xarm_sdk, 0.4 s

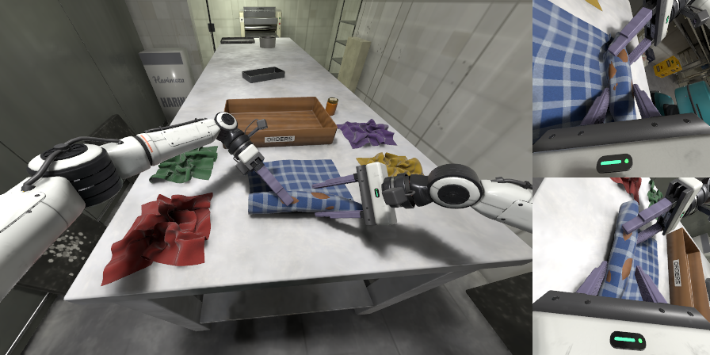R 455 -147 40, 39 65 -65, 83 6 55, 66. L 460 -54 42, -51 -65 -56, -71 -5 70, 54. Base. Head 0 45. Camera 152 0 431, 71 0 -71, 0 -100 0
right.set_servo_cartesian([455.4, -147.4, 40.3, 139.8, -30.9, 117.6])
right.set_gripper_position(439)
left.set_servo_cartesian([460.0, -53.5, 41.7, 128.6, -25.8, -57.1])
left.set_gripper_position(361)
base.move(0.0, 0.0, 0.0)
head.move(-0.1, 44.9)

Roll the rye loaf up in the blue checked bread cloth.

right.set_servo_cartesian([451.7, -147.9, 37.5, 139.3, -30.7, 117.8])
right.set_gripper_position(348)
left.set_servo_cartesian([459.7, -53.8, 42.7, 128.3, -25.8, -57.1])
left.set_gripper_position(323)
base.move(0.1, 0.0, 0.0)
head.move(-0.2, 44.9)
